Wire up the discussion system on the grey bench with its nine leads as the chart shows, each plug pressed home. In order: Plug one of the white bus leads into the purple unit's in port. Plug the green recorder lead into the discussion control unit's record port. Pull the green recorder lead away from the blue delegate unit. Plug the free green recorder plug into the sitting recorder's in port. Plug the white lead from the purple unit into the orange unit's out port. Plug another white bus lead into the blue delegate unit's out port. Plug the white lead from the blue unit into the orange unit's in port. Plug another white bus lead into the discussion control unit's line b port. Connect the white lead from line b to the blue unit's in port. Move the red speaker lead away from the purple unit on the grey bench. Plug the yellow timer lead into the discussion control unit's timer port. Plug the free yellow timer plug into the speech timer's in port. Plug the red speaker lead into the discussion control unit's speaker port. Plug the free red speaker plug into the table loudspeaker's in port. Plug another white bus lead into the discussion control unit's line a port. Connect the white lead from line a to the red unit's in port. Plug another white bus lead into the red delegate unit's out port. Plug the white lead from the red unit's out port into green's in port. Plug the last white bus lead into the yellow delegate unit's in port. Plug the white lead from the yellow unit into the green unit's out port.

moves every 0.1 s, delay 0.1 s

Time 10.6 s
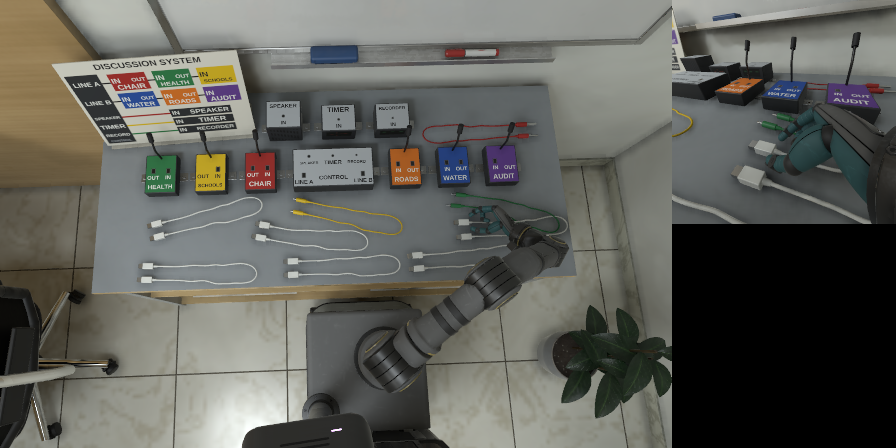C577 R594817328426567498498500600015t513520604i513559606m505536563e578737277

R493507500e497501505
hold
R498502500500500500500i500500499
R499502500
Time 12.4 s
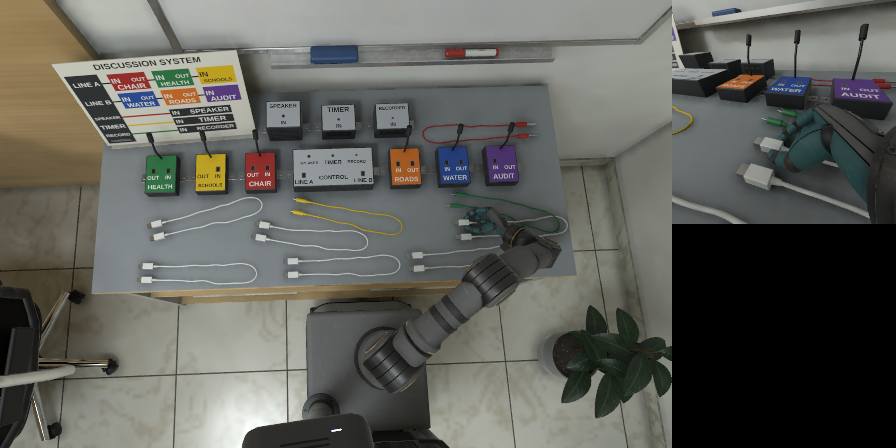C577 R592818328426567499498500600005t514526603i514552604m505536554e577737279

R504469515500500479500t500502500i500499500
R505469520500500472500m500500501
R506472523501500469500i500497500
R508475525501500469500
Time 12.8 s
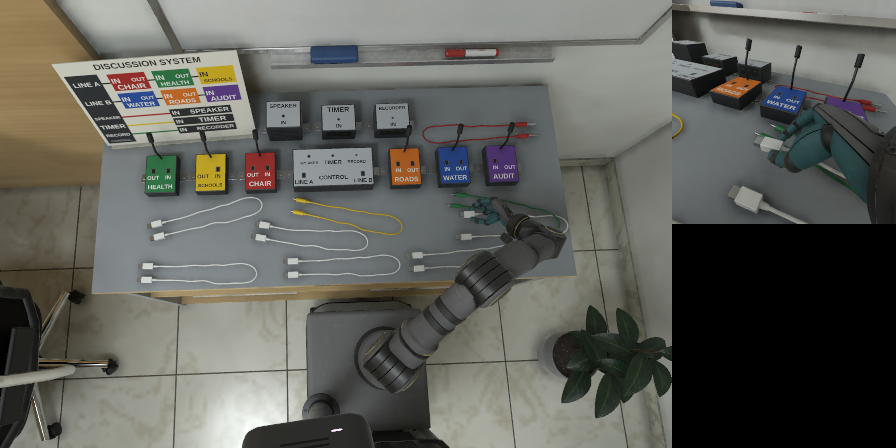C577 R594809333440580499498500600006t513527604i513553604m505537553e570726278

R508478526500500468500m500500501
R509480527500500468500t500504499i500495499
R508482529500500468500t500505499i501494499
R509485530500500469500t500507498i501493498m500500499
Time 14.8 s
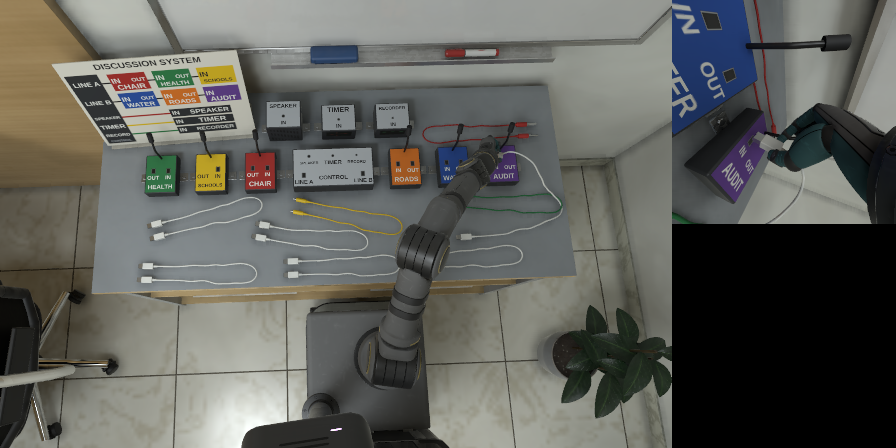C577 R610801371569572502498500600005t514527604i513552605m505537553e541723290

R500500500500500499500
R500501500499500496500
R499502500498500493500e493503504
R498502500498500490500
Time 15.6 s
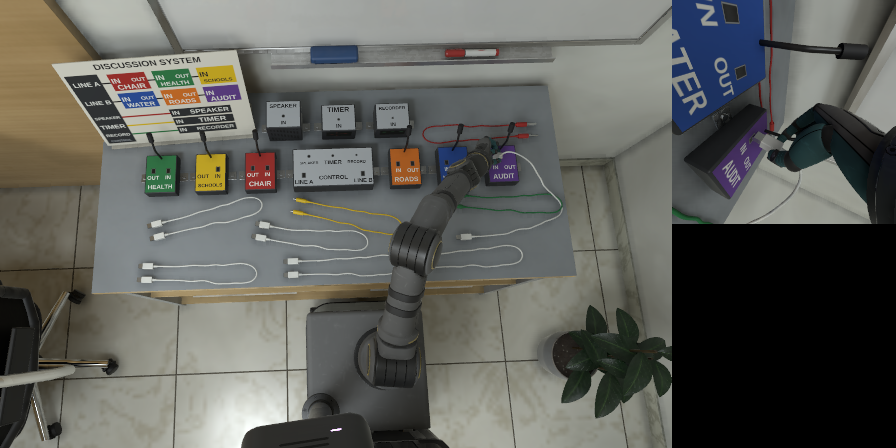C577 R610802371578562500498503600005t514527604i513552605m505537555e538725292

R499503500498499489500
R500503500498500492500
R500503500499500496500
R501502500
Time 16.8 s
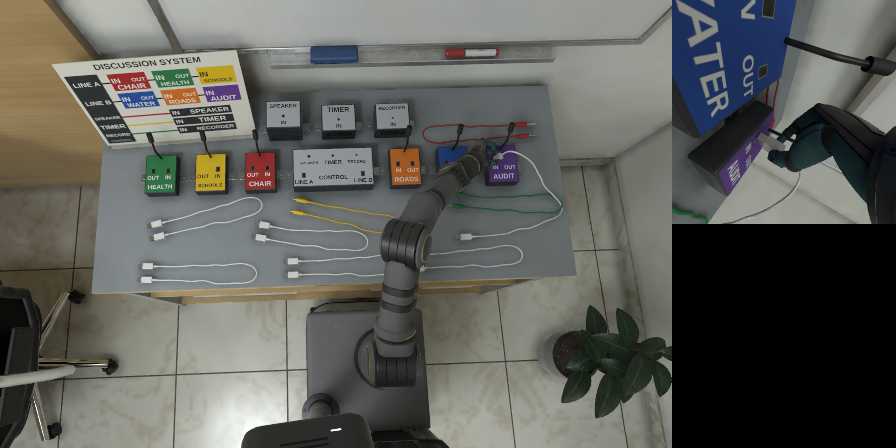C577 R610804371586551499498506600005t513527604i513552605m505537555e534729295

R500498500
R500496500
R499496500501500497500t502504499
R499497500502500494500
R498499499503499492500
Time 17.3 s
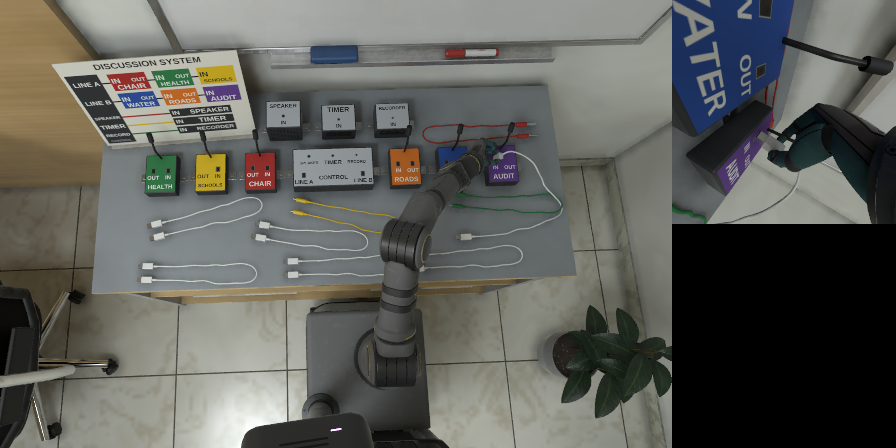C577 R610803371586551499498505600005t514527604i513552605m505537555e534729295

R498500499503499492500
R498500499503499491500
R498500499503500492500
R498500500502500494500
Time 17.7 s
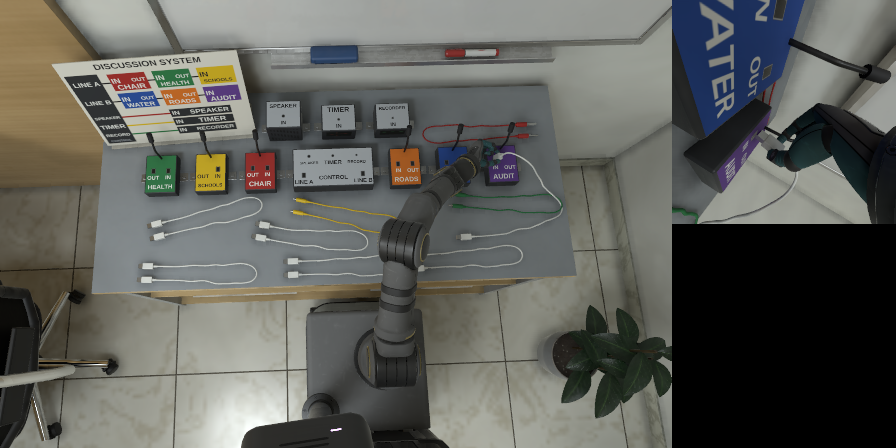C577 R609803370591542501498502600005t515526604i513552605m505537555e533729295

hold
hold
hold
hold
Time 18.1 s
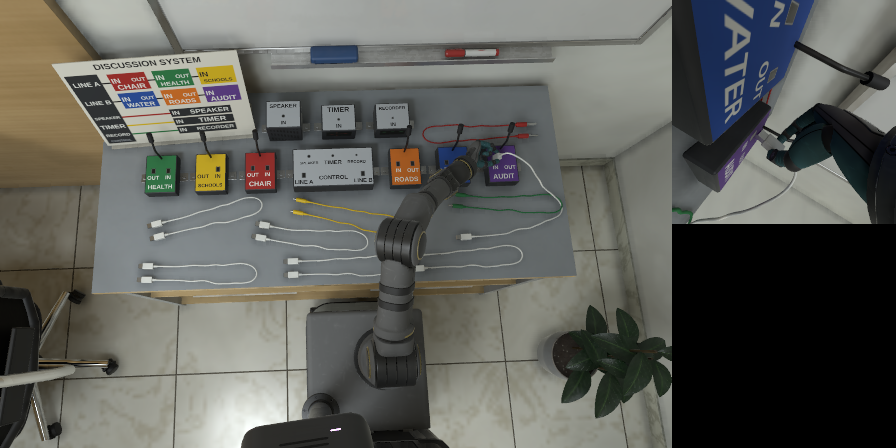C577 R609803370593537502498500600005t515526604i513552605m505537555e532731296

hold
hold
Rt499504499
hold
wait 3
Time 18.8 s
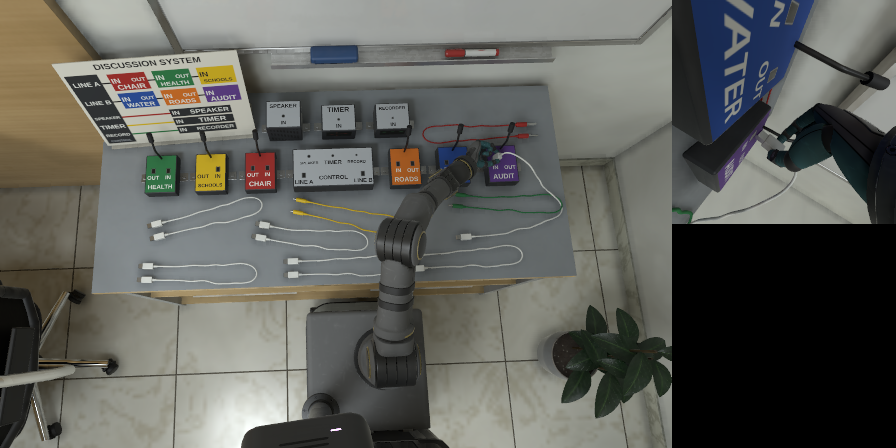C577 R609803370593537502498500600005t514527604i513552605m505537555e532731296

hold
hold
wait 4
R500501499499498498500
R500501499497497495500
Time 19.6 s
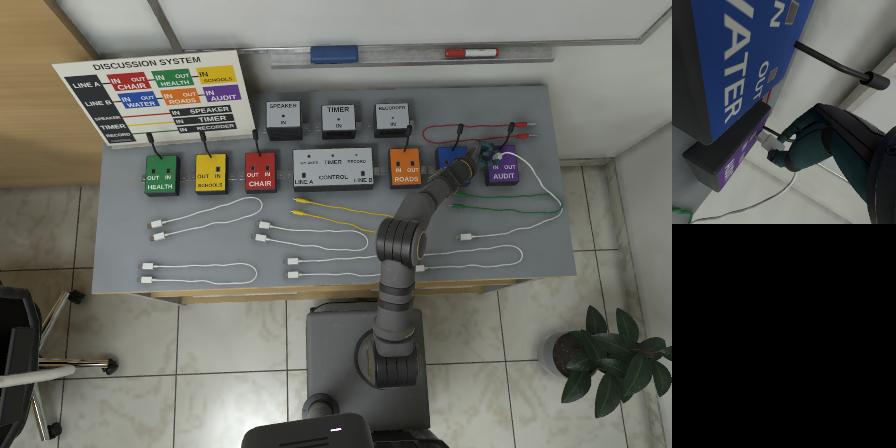C577 R609803370593537502498500600005t514527604i513552605m505537555e532731296

R500502499496496493500
R500502499496495493500
R500502498496495493500
R500502498496496493500
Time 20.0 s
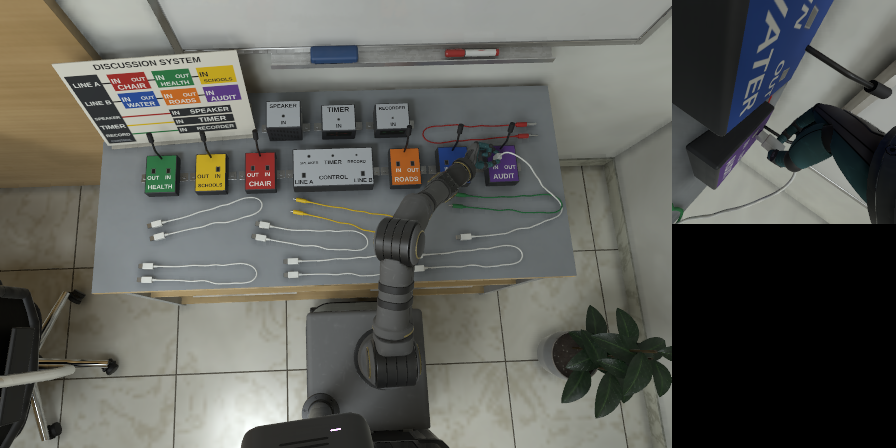C577 R609803370595530505493505600005t514527604i513552605m505537555e532732297

R500502499497497495500
R500503500
R501502501
R502502501
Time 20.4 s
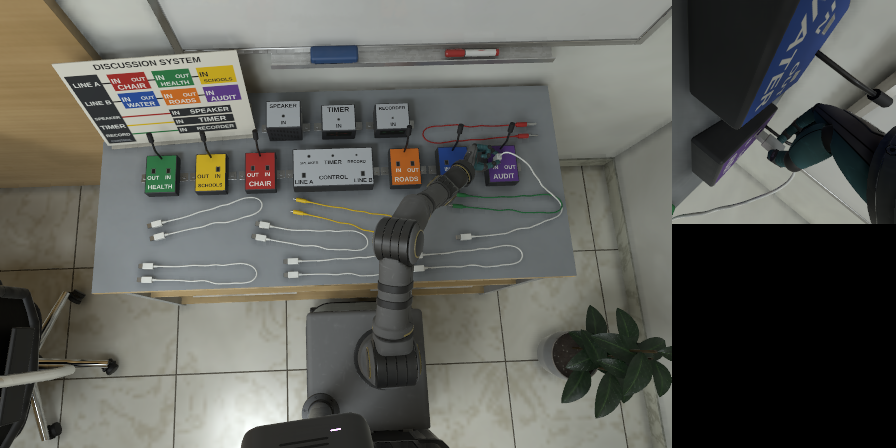C577 R609804370596525508490509599005t514527604i513552605m505537555e531732297

hold
R502500501
R501502501
R500504500
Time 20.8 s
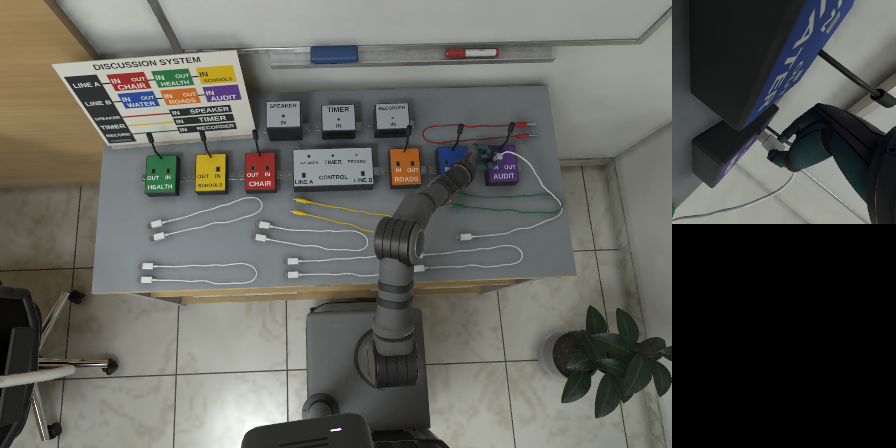C577 R610804370596525508490509599005t514527604i513552605m505537555e532733297

R500504500
hold
hold
hold
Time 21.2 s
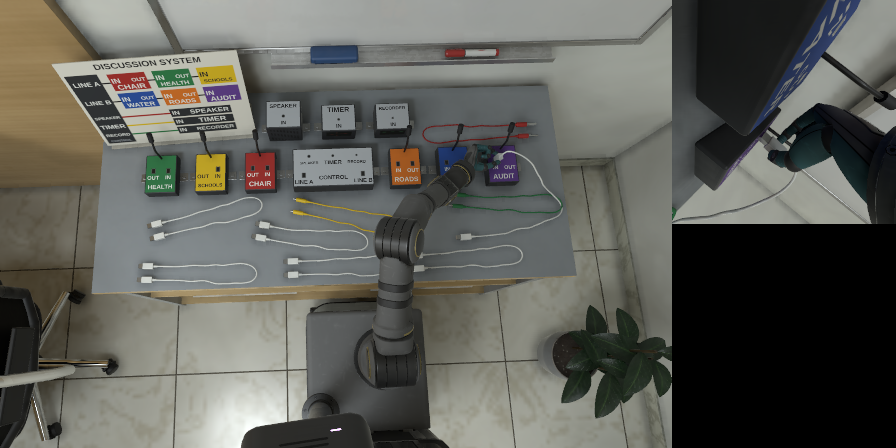C577 R610805370596525508490509599005t513527604i513552605m505537555e532734298

hold
R500497500
R500495500500500499500
R499495500503500497500
R499497500505500494500
R498500499507500493500
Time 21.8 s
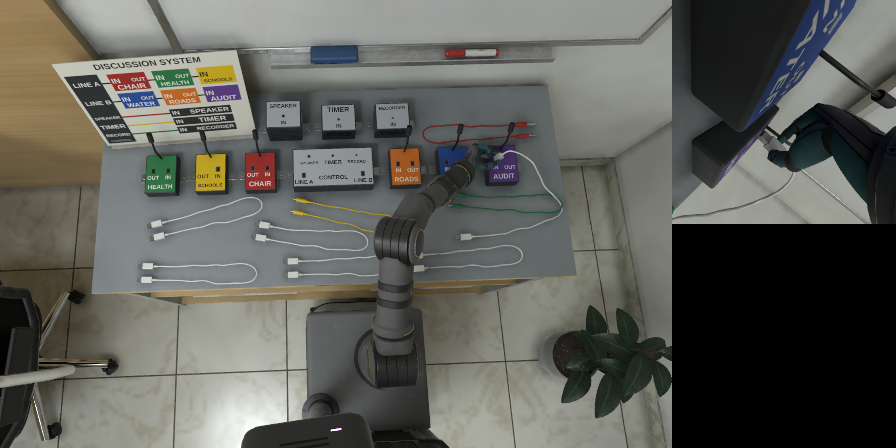C577 R609804370597524508490508599005t513527604i513552605m505537555e531733298

R499500499507500492500
R499500498
R500500499503500497500
hold
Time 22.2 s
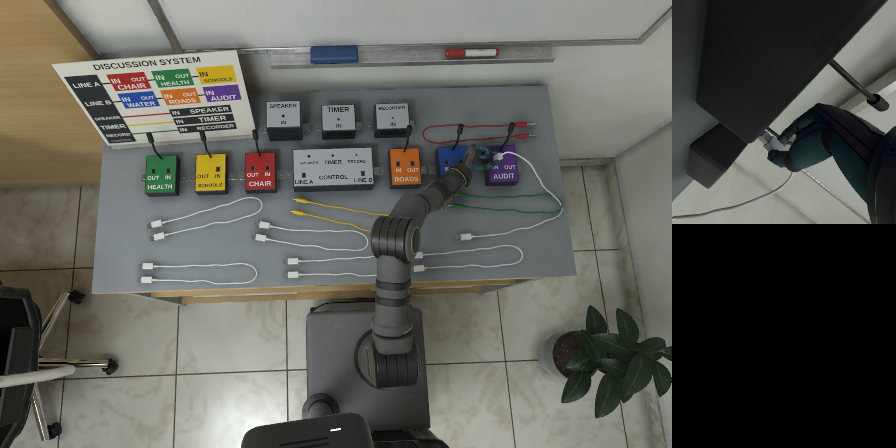C577 R609804370598515510490501600005t513527604i513552605m505537555e530737299

R500500500
hold
hold
hold
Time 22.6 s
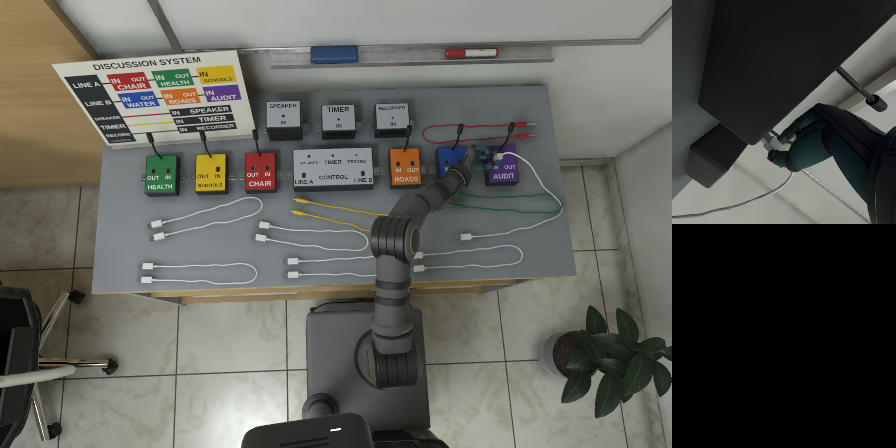C577 R609804370598515510490500600005t513527604i513552605m505537555e530737299

hold
R500497500
R500494500500500501500
R500492500500500506500
R501492500499500512500
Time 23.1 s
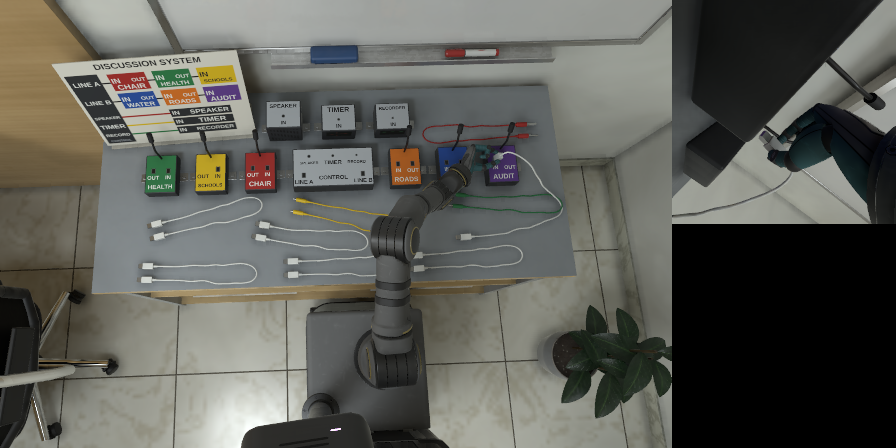C577 R609803370598515510490500600005t513527604i513552605m505537555e530736299

R501491500499500516500
R501491500499500518500
R501491500499500518500
R502492500499500518500
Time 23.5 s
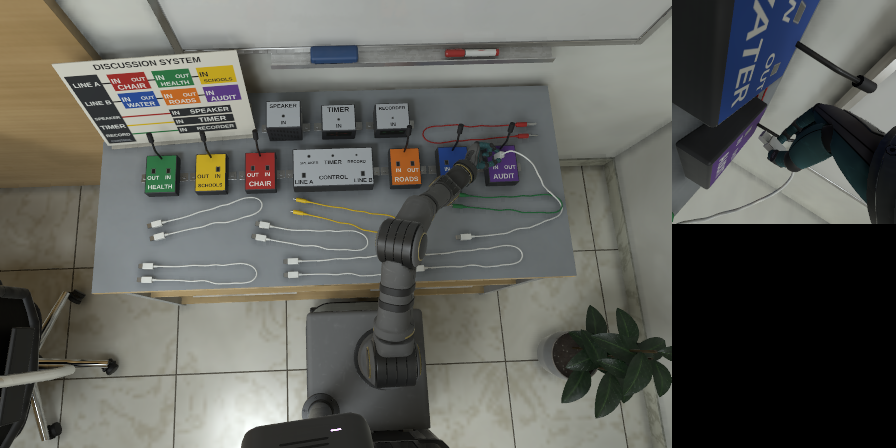C577 R609801370594533509490499600005t513527604i513552605m505537555e532730295

R502492500499500518500
R502492500500500517500
R501494500500500512500
hold
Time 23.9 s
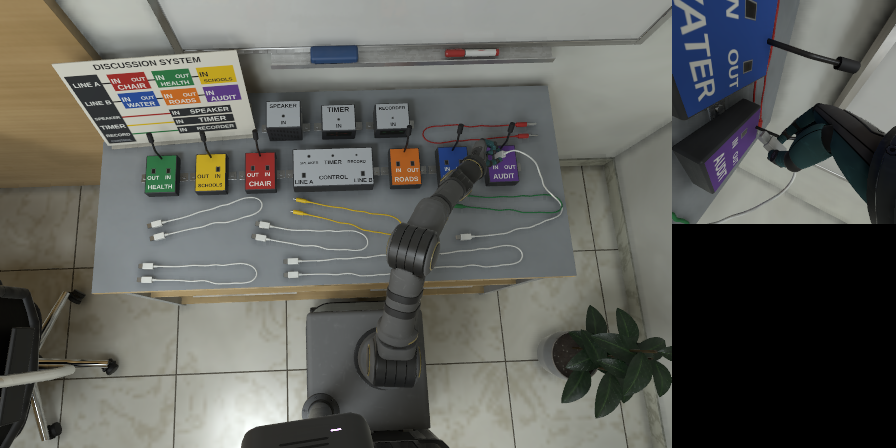C577 R609799370585552509491498600005t513527604i513552605m505537555e537723291

hold
R500499501500500501500
hold
hold
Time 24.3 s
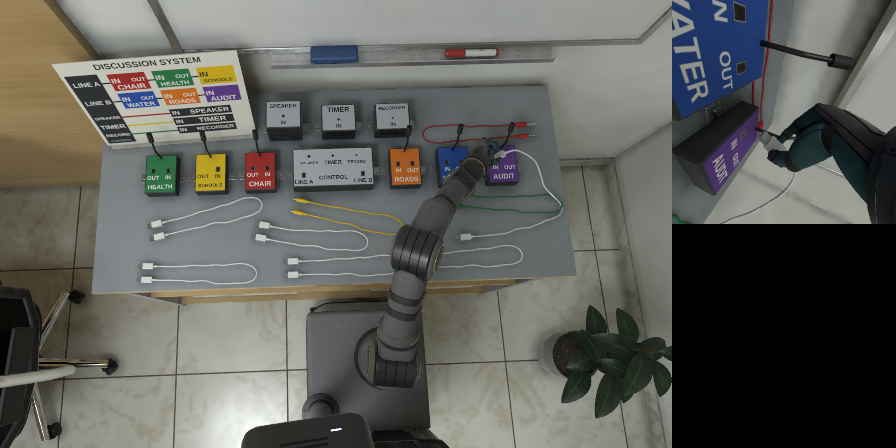C577 R609798370583555509491498600005t513527604i513552605m505537555e538722290

R499492497499500502500
R498484493498500506500
R496481484497501514500
R495484476495503522500
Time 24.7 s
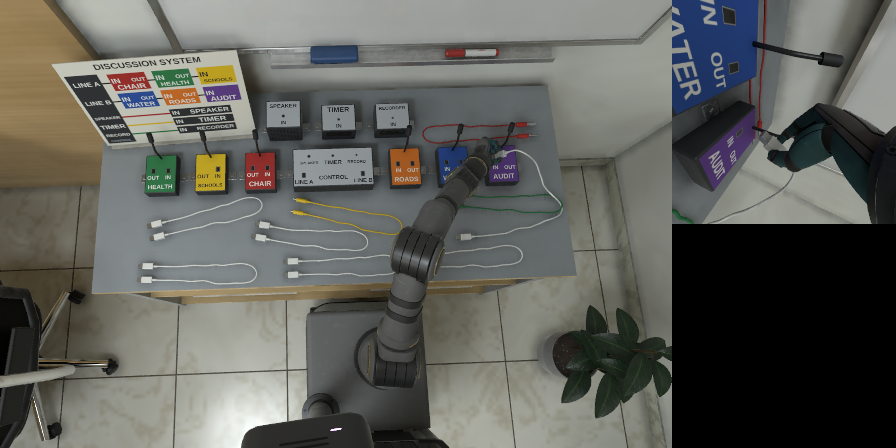C577 R608795369581558508491499600005t513527604i513552605m505537555e538720288

R494491469494504528500
R493497467494504531500t501505499i501494498
R493503465494505531500t501506499i501492498m500500499
R493507464495505531500t501508498i501491497
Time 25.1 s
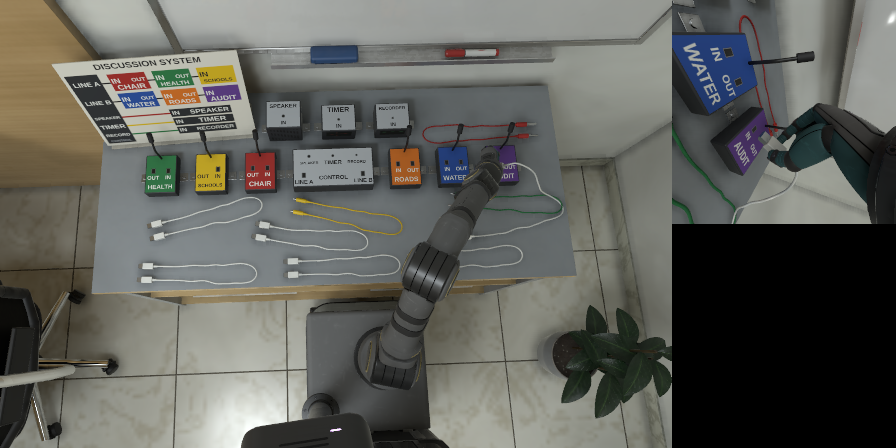C577 R605793358559581500495503600005t514527604i513551605m505537555e542712279

R492512463497505531500t501509498i501491497m500501498
R492516462498506531500t501511497i502490497e522496483
R493520462500506531500e522499485
R493525463502506531500e524503488
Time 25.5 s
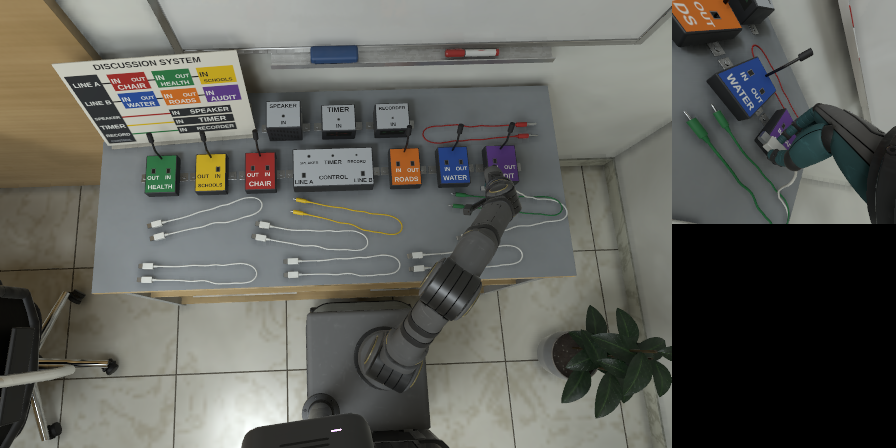C577 R602798345526596494499506600005t514527604i513551605m505538553e550708271

R493530464505506531500i501489496
R494534467506505530500
R495534474506504524500
R497531482504502516500
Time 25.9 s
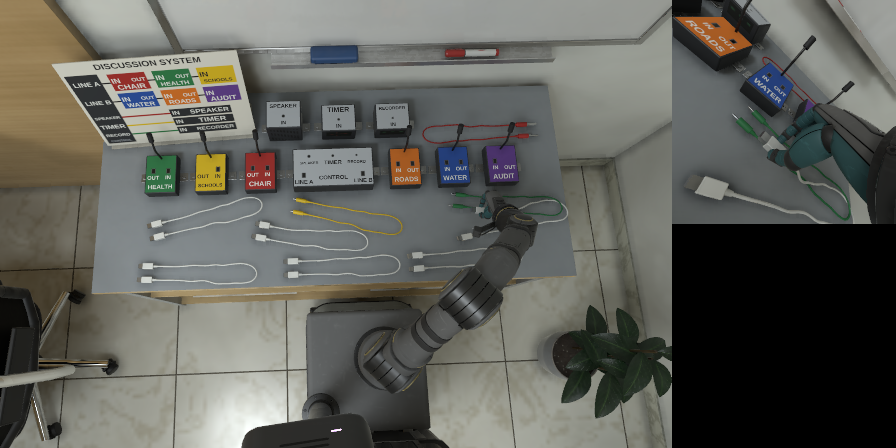C577 R598808333490599498504502600005t514527604i513551605m505538553e559710268

R498523491t501509497i502491497
R499516496t501505498i501495498
R499508499t500504499i500496499m500499501
hold
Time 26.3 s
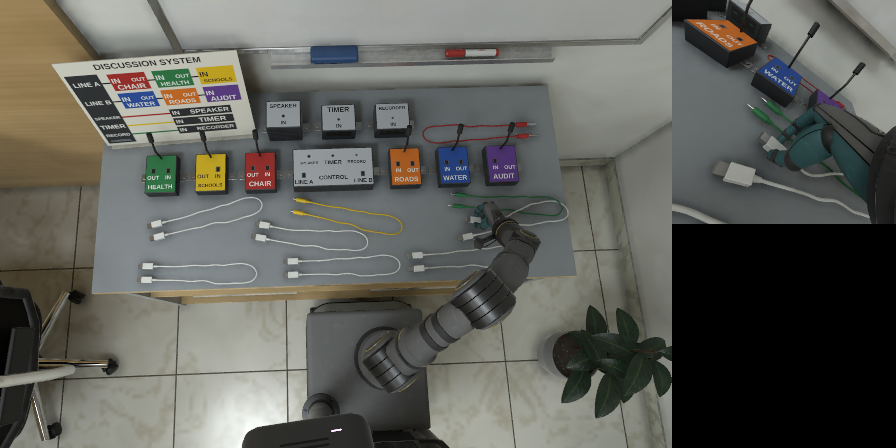C577 R597816329480598501505500600006t514526604i513551605m505538553e566715268

Rm500499502
hold
hold
hold
Rt500502499i500498499
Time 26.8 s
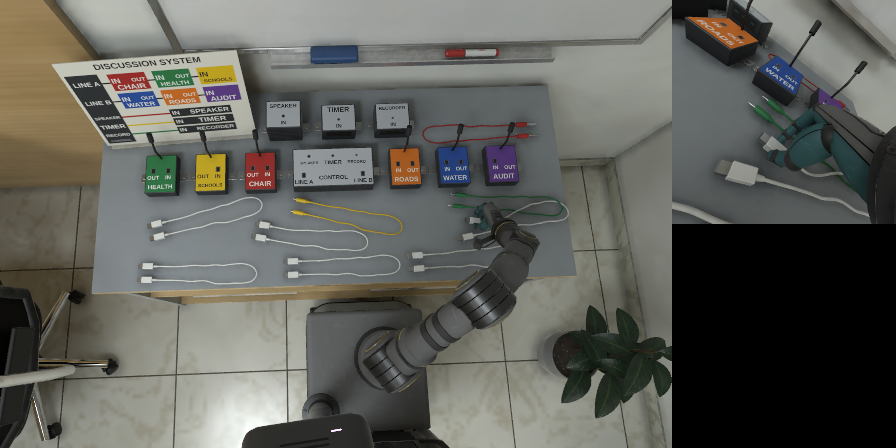C577 R597817329480598501505500600005t514526604i513551605m505537555e566715268

Rt500500499i500499500
Rt500499500i500501500
Rt500498500i500502500
Ri500502500
